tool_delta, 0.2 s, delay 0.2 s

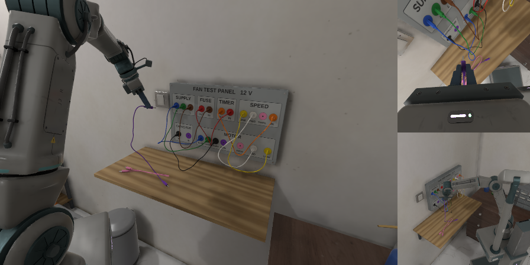R -214 156 774, 37 89 26, 35 12 -93, 10. Base. Camera 487, 1 34 94, 100 -2 0

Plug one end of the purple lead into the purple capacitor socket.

R545416406529511457490 B500500500
